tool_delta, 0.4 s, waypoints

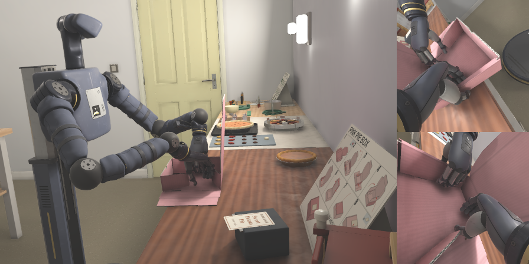R -24 470 1343, 18 98 8, 69 -18 70, 41, tips 15 19 124, 21 74 125, 4 75 125, -12 75 121, -28 77 109. L -39 477 1497, 3 99 12, 16 -13 98, 26, tips 16 -27 124, 21 -68 125, 4 -68 125, -13 -65 122, -28 -66 109. Base. Camera 1298, -1 21 98, 100 7 0

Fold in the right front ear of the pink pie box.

R504515464500498502501t500500500m500500500r500500500l500500500 L500500501500500500485t500496499i500502499m500500500r500500500l500500500 B500500500
